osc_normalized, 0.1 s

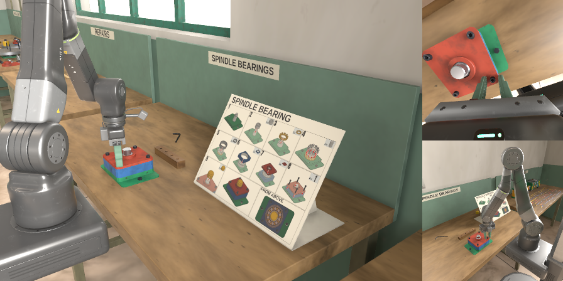R 316 165 71, 0 0 -100, -31 -95 0, 26. Base. Camera -71 -929 576, 52 77 -37, 83 -56 -2

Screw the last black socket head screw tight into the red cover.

[-0.003, 0.003, -0.002, 0.005, 0.005, 0.008, 1.00, 0.000, 0.000, 0.000]
